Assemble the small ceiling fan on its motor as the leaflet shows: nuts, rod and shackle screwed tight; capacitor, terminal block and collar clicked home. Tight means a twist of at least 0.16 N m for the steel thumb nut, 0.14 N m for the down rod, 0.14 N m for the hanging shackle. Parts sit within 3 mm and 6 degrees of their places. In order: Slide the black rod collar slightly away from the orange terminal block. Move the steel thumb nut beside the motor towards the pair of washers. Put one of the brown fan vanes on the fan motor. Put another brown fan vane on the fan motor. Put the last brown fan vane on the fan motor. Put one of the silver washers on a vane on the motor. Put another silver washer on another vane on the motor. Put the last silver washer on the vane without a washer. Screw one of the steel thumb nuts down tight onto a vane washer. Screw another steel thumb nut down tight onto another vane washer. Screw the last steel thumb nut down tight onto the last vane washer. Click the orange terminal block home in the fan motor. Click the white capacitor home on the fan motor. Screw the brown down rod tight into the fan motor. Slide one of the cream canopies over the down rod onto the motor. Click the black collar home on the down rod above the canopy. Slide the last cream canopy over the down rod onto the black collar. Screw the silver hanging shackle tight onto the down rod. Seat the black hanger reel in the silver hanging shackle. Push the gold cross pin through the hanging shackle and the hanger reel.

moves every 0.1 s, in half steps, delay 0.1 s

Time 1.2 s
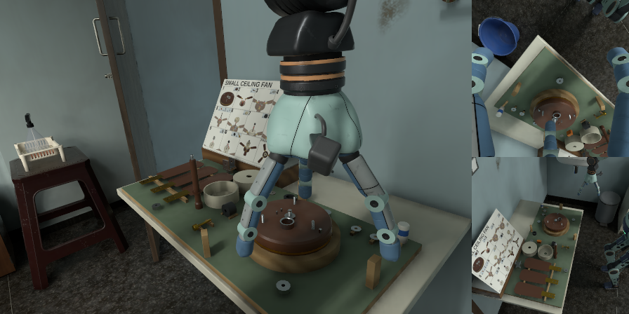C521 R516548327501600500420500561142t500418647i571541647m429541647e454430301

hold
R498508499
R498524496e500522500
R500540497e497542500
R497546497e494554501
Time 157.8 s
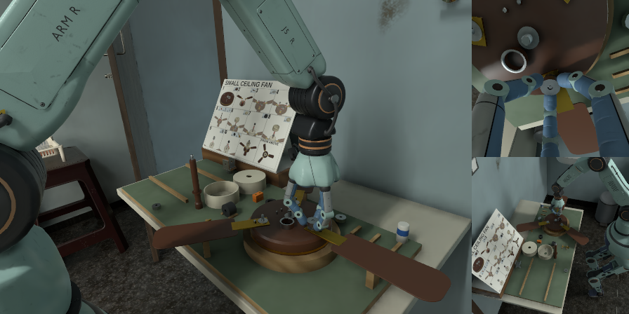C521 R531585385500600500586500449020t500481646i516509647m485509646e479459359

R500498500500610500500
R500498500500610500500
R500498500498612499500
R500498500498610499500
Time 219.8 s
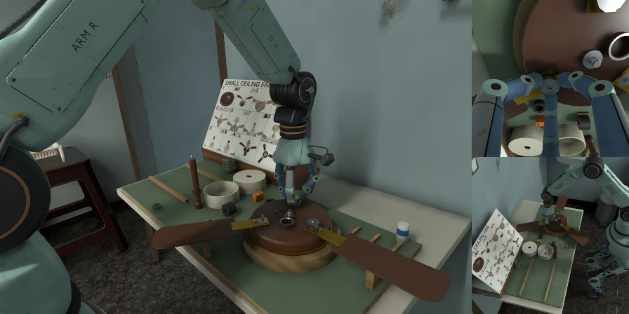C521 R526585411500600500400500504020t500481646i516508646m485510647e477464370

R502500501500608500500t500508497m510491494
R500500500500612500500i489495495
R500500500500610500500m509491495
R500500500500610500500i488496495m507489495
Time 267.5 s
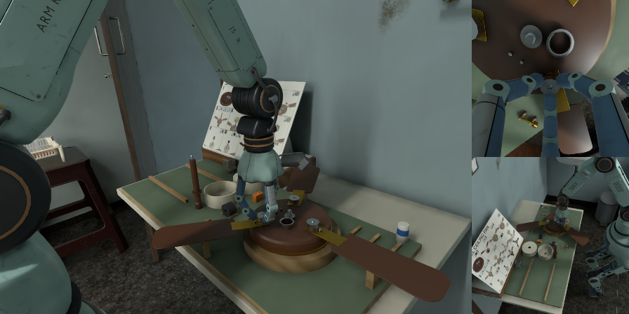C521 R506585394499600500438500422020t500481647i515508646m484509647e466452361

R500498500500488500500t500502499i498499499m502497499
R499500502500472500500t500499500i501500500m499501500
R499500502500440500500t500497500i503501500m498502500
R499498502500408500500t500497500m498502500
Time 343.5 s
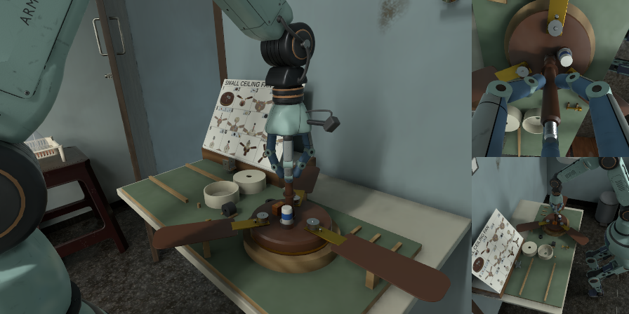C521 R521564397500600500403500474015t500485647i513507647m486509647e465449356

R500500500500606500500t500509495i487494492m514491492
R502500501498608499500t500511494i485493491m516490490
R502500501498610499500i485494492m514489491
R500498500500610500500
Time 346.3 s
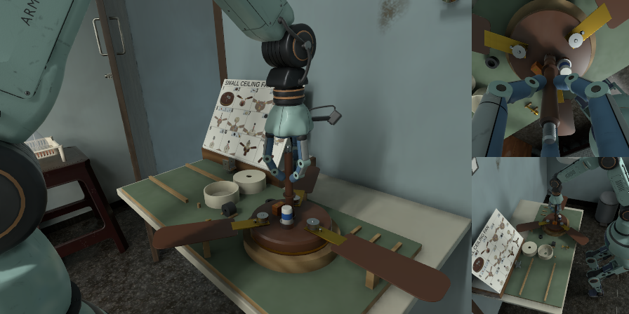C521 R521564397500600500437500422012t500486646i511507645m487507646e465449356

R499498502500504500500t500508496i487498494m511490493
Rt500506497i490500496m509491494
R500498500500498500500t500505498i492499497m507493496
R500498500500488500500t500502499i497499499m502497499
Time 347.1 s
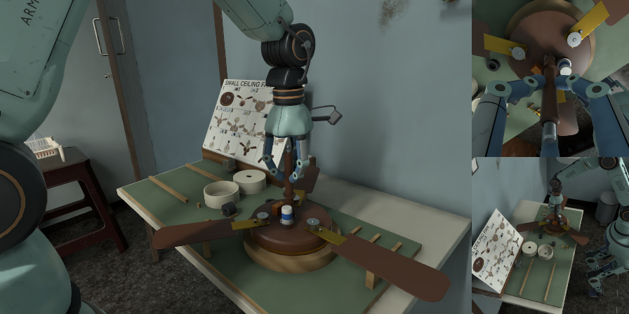C521 R521564397500600500461500408017t500483646i513508646m484508647e465449356

R500500500500394500500
R500500500500392500500
R500500500502394501500
R500500500502394501500i501501500m500501500
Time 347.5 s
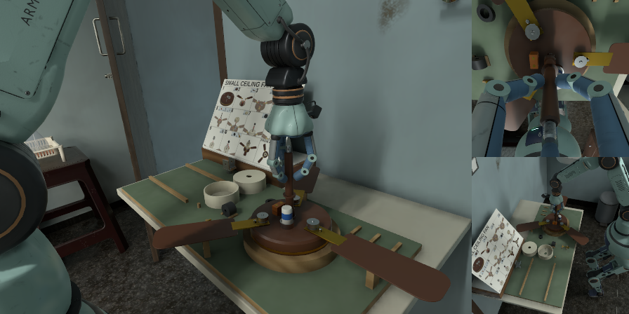C521 R521564397500600500538500408018t500483646i514508646m484508647e465449356

R500500500500394500500
R500500500500392500500
R500500500502392501500
R500500500502392501500
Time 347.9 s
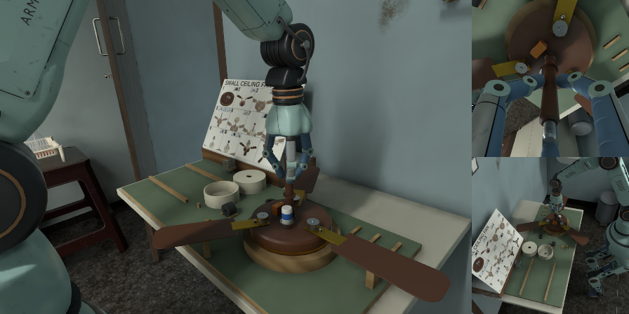C521 R521564397500600500593500463019t500483646i515509646m484509647e465449356

R500500500500394500500t500499500
R500500500500394500500i501500500
R500500500500394500500
R501500498500392500500m499500500
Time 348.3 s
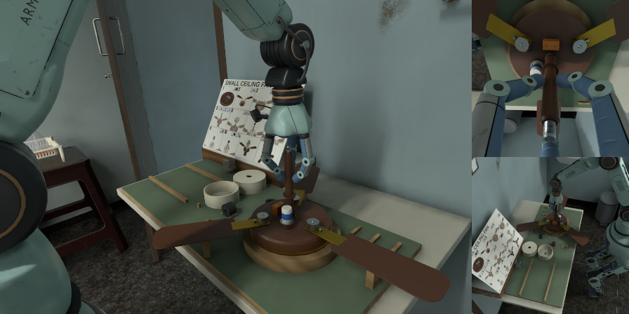C521 R521564397500600500591500540019t500482646i515509646m484509647e464449356

R500500500499392502500t500499501i501501501
R500500500499392502500
R500500500502394501500
R500500500502394501500m500501500
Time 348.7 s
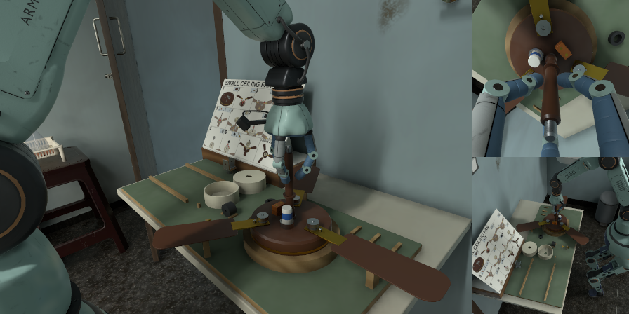C521 R521564397500600500535500594021t500481647i516509647m484509647e465449356

R500500500500392500500
R500500500500392500500
R500500500500394500500
R500500500500396500500
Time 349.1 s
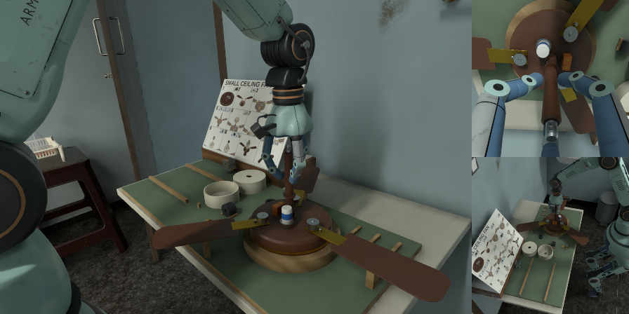C521 R521564397500600500457500590022t500481647i517510647m484510647e465449356

R500500500502400501500
R500500500502438501500
R500500500500478500500
hold
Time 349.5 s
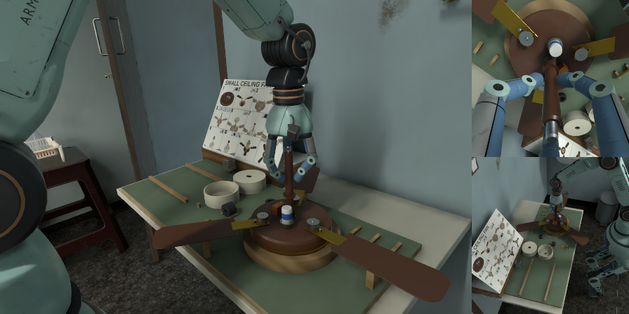C521 R521564397500600500415500552022t500481647i517510647m484510647e465449356

hold
R500500500500504500500t500506500i495497500m504497500
R498500499500506500500
R498500499500508500500t500506500i495497500m504497500
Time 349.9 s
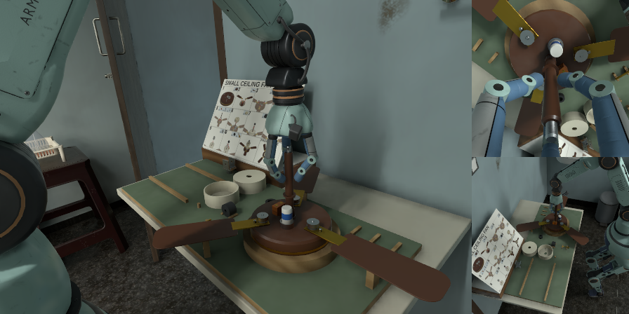C521 R521564397500600500415500553018t500484647i515509647m485509647e465449356

R500500500500518500500t500502499i498499499m501499499
R500500500500548500500t500506497i493496496m507496496
R500500500500580500500t500510495i488493493m512493493
R500500500498596499500t500510495i487494493m512492493
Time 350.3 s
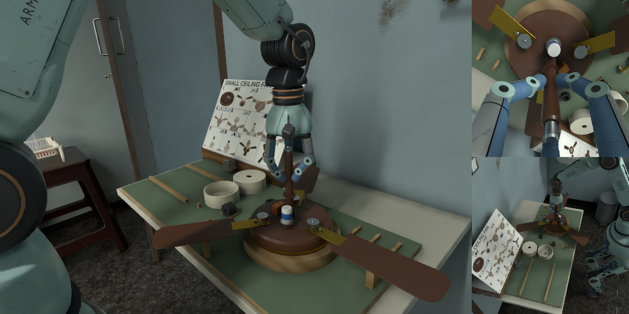C521 R521564397500600500432500574013t500486647i513507647m487509647e465449356

R500500500498598499500t500510495i486494492m512491493
R499498502500598500500t500511494i484494491m513490492
R500498500500600500500i483493491
R500498500500600500500t500512494i484494491m514490492
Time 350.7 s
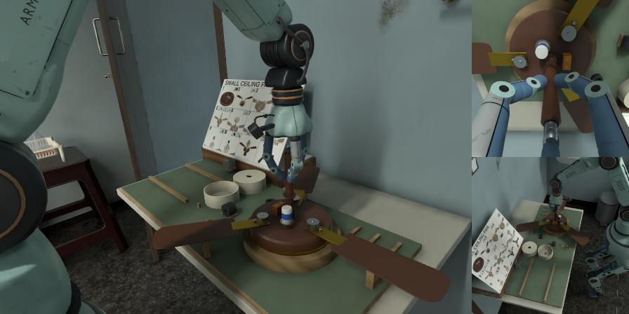C521 R521564397500600500508500600012t500487646i513506646m488508646e465449356

R500498500500600500500
R500498500500598500500
R502498501498596499500
R502498501498578499500i483494491m513489491
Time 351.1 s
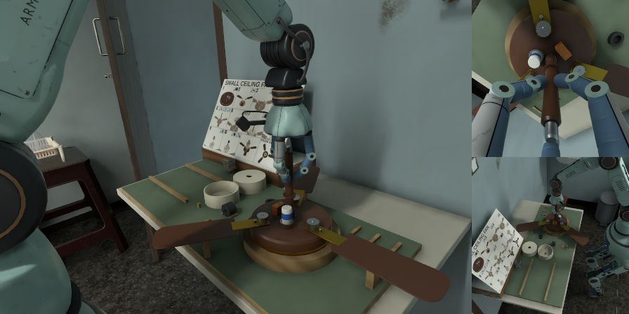C521 R521564397500600500567500574012t500487646i513506646m488508646e465449356

R500498500500560500500
R501498498500552500500
R501498498500550500500
R501498498500548500500
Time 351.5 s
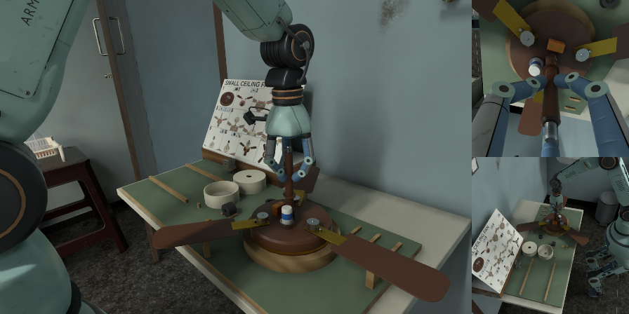C521 R521564397500600500595500532012t500487646i513506646m488508646e465449356

R501498498500548500500
R501498498500550500500
R501498498498550499500i483495491m512489492
R501498498498550499500
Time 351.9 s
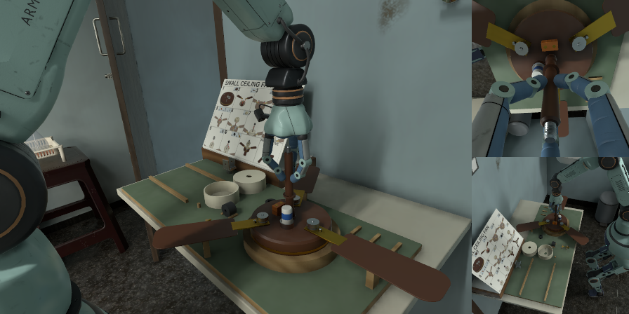C521 R521564397500600500600500496012t500487647i513506646m488508646e465449356

R501498498500550500500
R501498498501548498500
R501498498501548498500i482497491m511488492
R500500500500498500500
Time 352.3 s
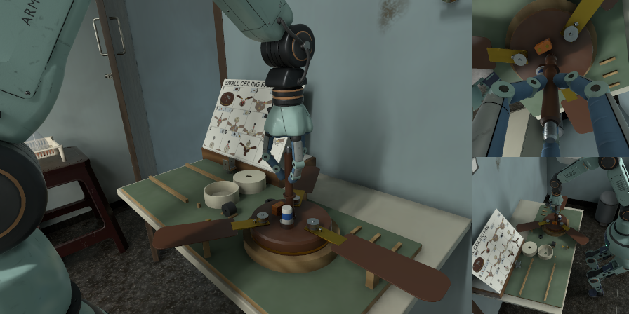C521 R521564397500600500593500464012t500487647i514505646m489509646e465449356

hold
Ri481498491m510486492
hold
hold
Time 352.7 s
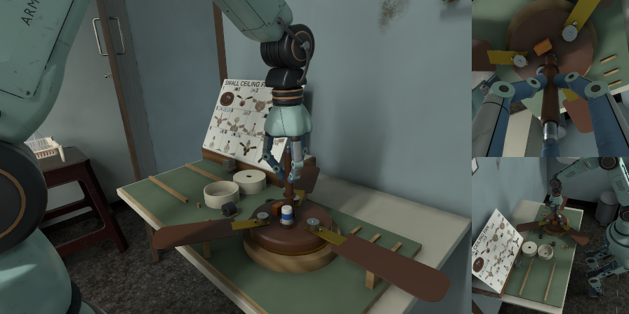C521 R521564397500600500595500469012t500487647i513506646m488508646e465449356

R501500498500490500500t500511495i485495493m511490493
R501500498500476500500t500505498i492499497m505494497
R501500498500458500500t500499500i501500500m500501500
R500500497500446500500t500498500i502501500m498502500
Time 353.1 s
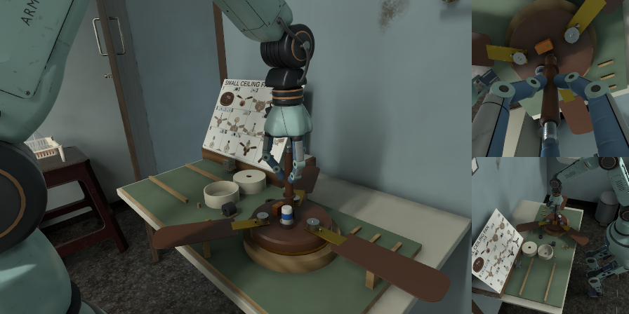C521 R521564397500600500599500487013t500486647i513507647m487507647e465449356

R500500497500462500500t500496500i504502500m497503500
R501500498
Rm499501500
hold
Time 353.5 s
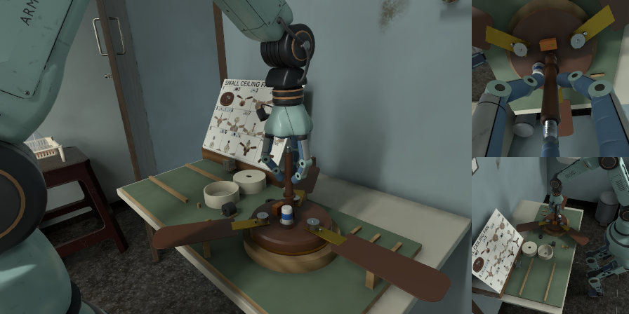C521 R521564397500600500600500504021t500482647i517509647m484510646e465449356

Rt500506500i495498500m504497500
hold
R499500502t500506500i495498500m504497500
Rt500501499i499500499m504497500
R500500500500502500500t500507497i493496496m506496497
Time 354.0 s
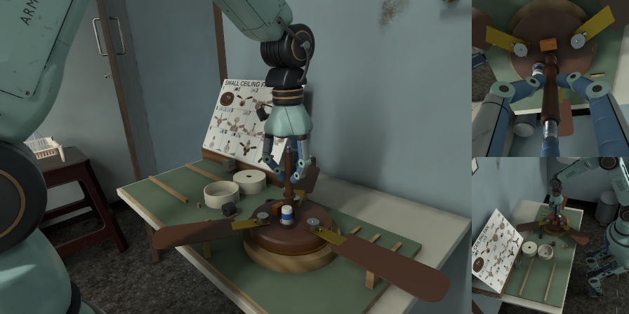C521 R521564397500600500600500503015t500485648i514509648m487508647e465449356

R502502501500504500500t500515492i483489490m516491490
R502502501500506500500t500521488i475485483m523487483
R500500500500514500500t500517491i480488488m518489488
R500500500500522500500t500519490i478487486m520488486
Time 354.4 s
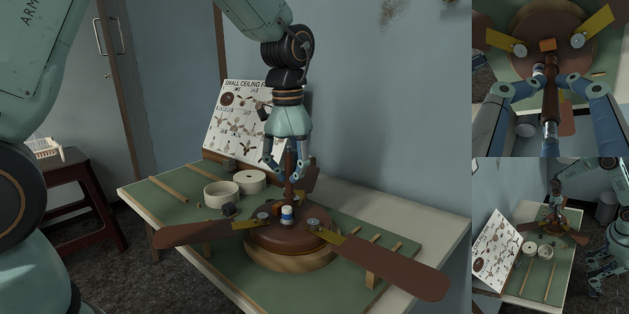C521 R521564397500600500600500497011t500487647i513508647m489507646e465449356

R502498501500526500500t500519489i477486484m521488485
R502498501500528500500m521487485
R502498501500528500500t500521488i475486483m521485484
R502498501500528500500t500522487i472486481m523484482
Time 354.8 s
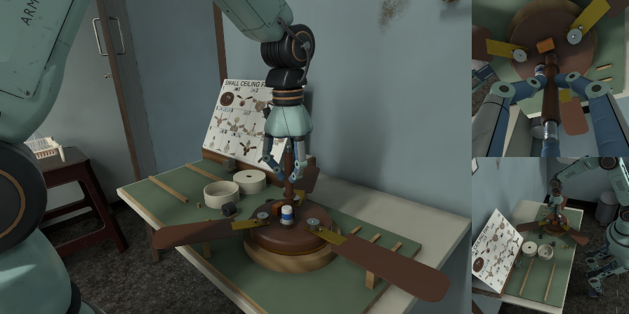C521 R521564397500600500598500480011t500487647i514506646m490508646e465449356

R502498501500526500500i472487481m522483482
R500498503500526500500i471488481m521483483
R500498503500528500500i471489481m520482483
R502498504500528497500
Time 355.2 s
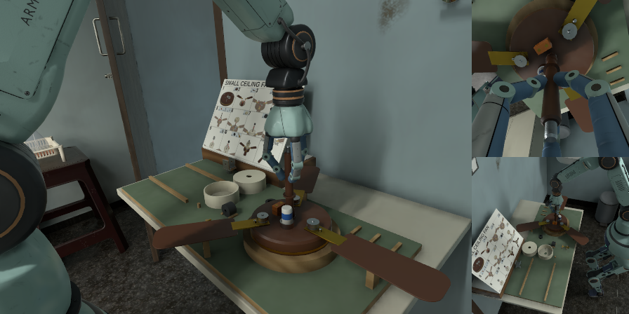C521 R521564396499600500592501461011t500487646i515504646m492509646e465449356

R503498503500520497500i470491481m518480483
R503498503500512500500
R503498503500510500500i469492481m517479483
R503498503500510500500
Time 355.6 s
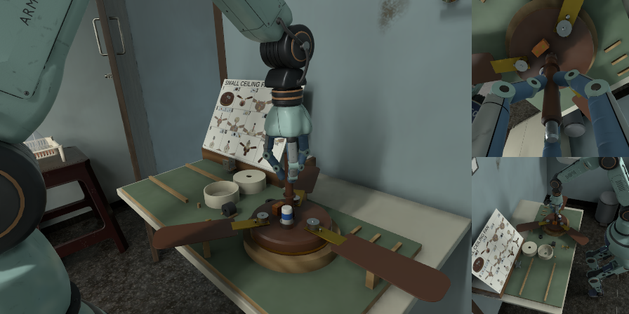C521 R521564396499600500586500449011t500487646i515504646m492510645e465449356

R503498503500510500500t501522488i468493481m517478483
R500500500500500500500
hold
Rt501521488i468494481m516476483
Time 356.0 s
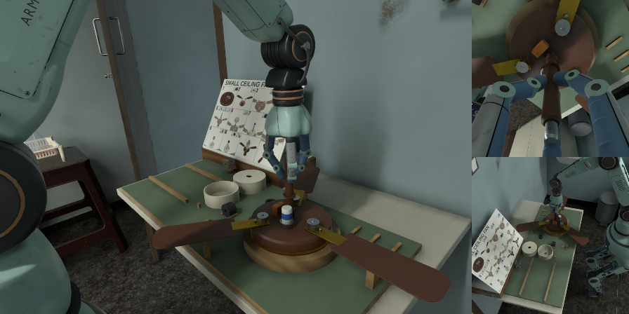C521 R521564397499600500585500448011t500487647i515504646m492510645e465449356

Rt501521488
Rt501521487i467495480
Rt501519489i470492482m517480484
R500500500500496500500t501509496i487496494m507489494
R500500500498488499500t500499500i501500500m499500500
R500500500498488499500t500497500i502501500m498501500
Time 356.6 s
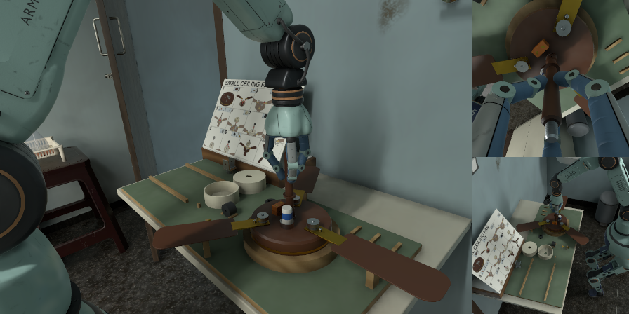C521 R521564396500600500587500450012t500487647i516504647m492510646e465449356

Rt500496500i503502500m496502500
Rt500491500i506506500m491503500
Rt500491500i506507500m490502501
Rt500494500i502505500m492501501
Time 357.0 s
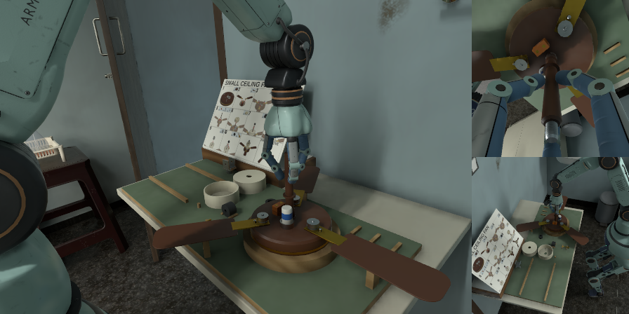C521 R521564397500600499589500454027t500478647i521509647m484512646e465449356

Rt500499500
R500496500t500493500i505504500m492503500
R500482500503500500500t500481500i515510500m483509500
R500468500t500470500i525515500m474514500
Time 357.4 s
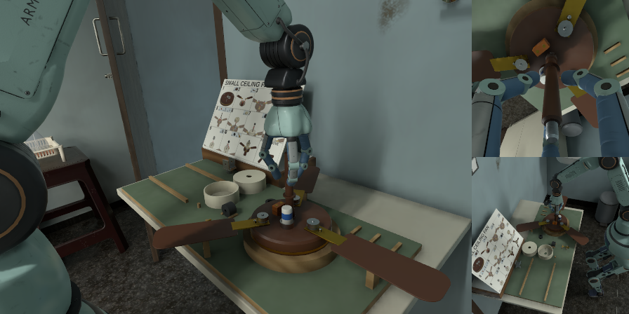C521 R521564397500600499589500454037t500473647i524513647m477514647e464449356

R500456500t500470500i527516500m472516500
R500448500t500480499
R502440501t500490499m489506499
R500434503
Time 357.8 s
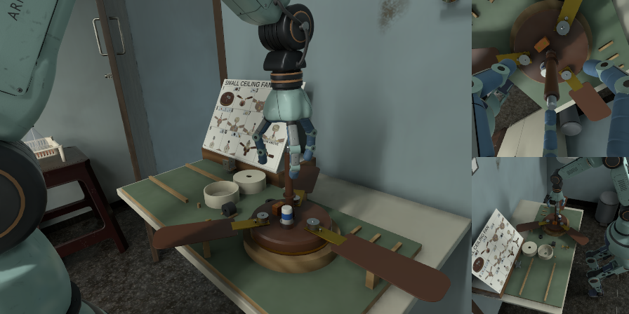C521 R521554397500600501589500454101t500441647i551529647m449530647e459446352

R498432509500504500500
R494444521500508500500
R489476542499516502500
R484506561499522502500
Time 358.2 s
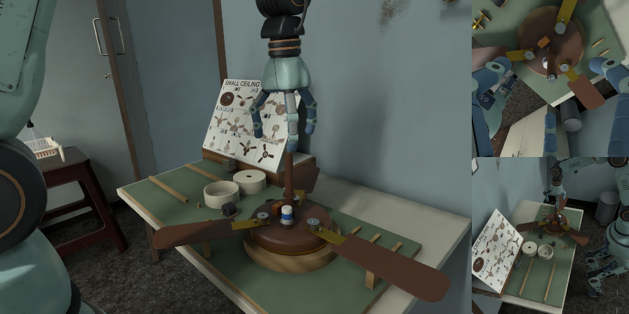C521 R519541401500600501585500448106t500439647i553530647m447531646e457444351

R483522569500524500500
R482528567500526500500
R483530563500528500500
R483532563501530498500
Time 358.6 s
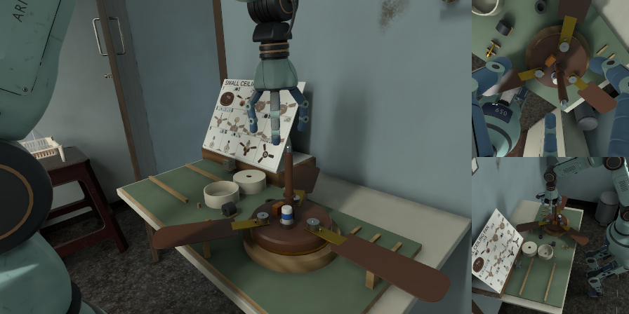C521 R516546414500600500575500434106t500439647i553530647m447531646e460449359

R483532563501532498500
R483534563500532500500
R482536560502532501500
R482538560503534500500
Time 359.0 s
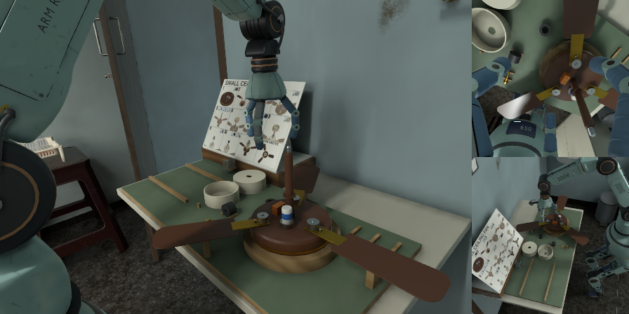C521 R512553428500600499557499418106t500439647i553530647m447531646e463454368

R482540560501534498500
R482542560501534498500
R485542557500534500500
R486544556500534500500
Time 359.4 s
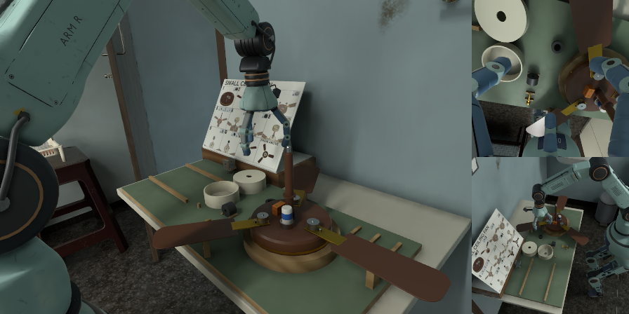C521 R508563443500600499531499405106t500439647i553530647m447531646e465462378

R486546556501532498500
R483546556501530498500
R483546556503528500500
R485544554503528500500
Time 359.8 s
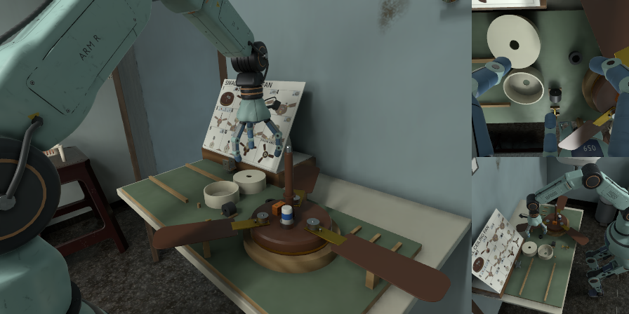C521 R505571453501600499511499401106t500439647i553530647m447531646e466471387

R487542551500524500500
R488538547500520500500
R489534540501516498500
R491528531501514498500
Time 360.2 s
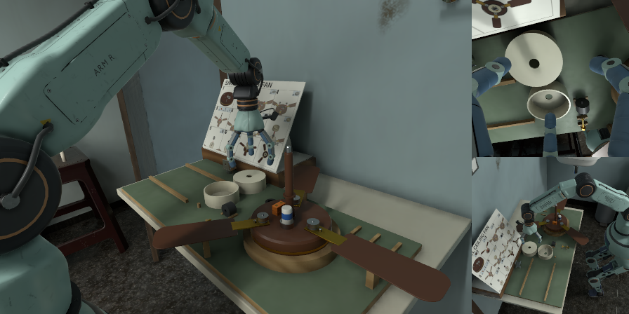C521 R501581465500600499492499400106t500439647i553530647m447531646e466481395

R491522527503510500500
R494516521502506501500
hold
R500502503
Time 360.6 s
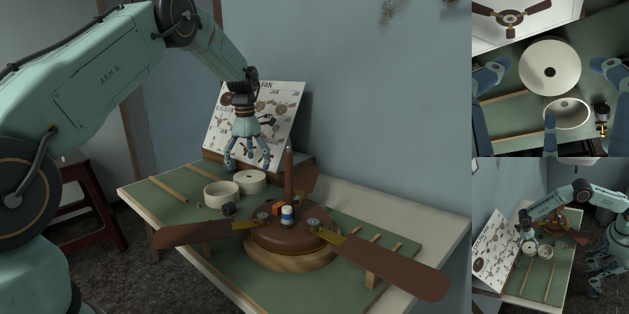C521 R500585469500600500487500401106t500439647i553530647m447531646e466486398

hold
hold
R500516500
R498530499
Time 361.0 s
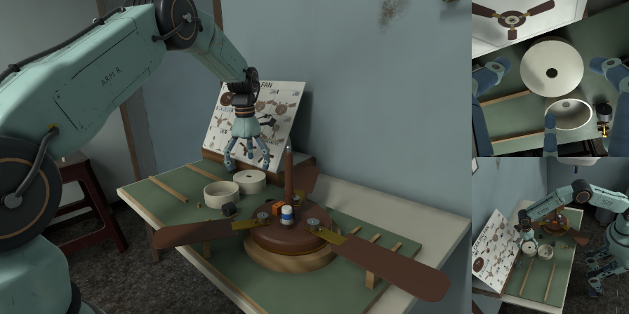C521 R500587469500600500487500401106t500439647i553530647m447531646e466487398

R500534497
R500528500
R500526500
R500524500
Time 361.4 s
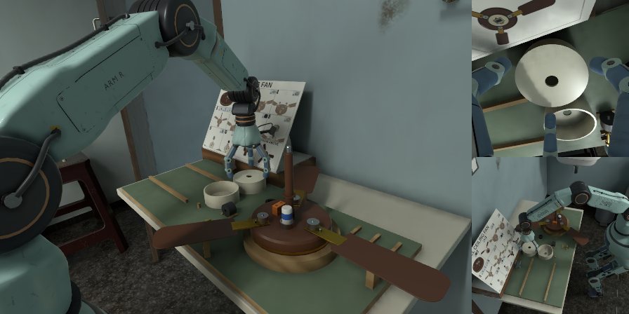C521 R500592469500600500487500401106t500439647i553530647m447531646e467490399

R500518500
R500514500
hold
hold
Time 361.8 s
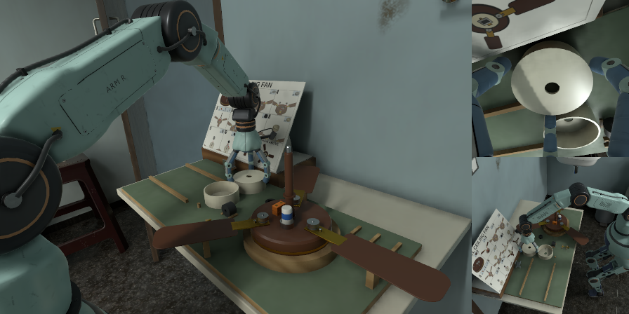C521 R500595469500600500487500401106t500439647i553530647m447531646e467492400

R500500500
hold
Rt500508500i495497500m506497500
Ri490494500m511494500
Rt500512500m511494500
Rt500501500i497499500m503498500
Rt500505500i493497500m507496500
Rt500508500i488494500m512493500
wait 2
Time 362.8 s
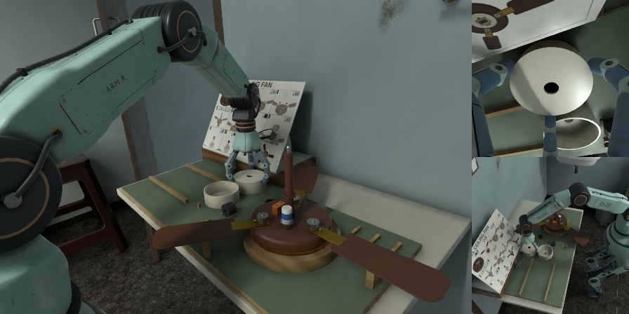C521 R500595469500600500487500401098t500444647i551529647m450529646e467492400

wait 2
R498472499
R497440497
R493412492
R489396488
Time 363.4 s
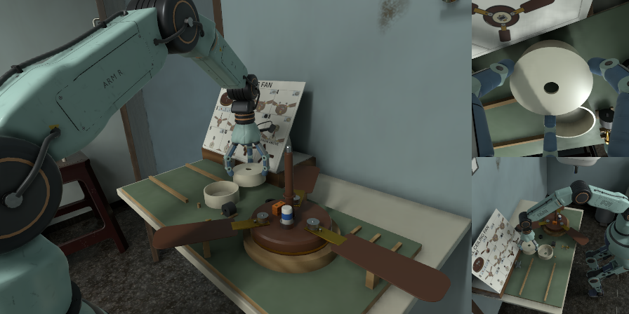C521 R499581468500600500487501401098t500444647i550529647m450528646e466484397

R487386487
R485380483
R484380482
R483378483
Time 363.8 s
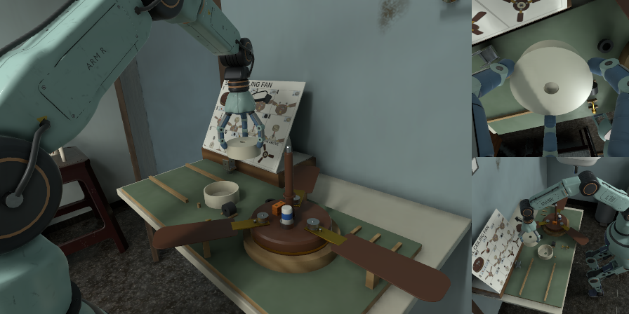C521 R496556464500600501487501401098t500444647i550529647m450528646e461471389

R483382483
R484380482
R485382477
R489386468
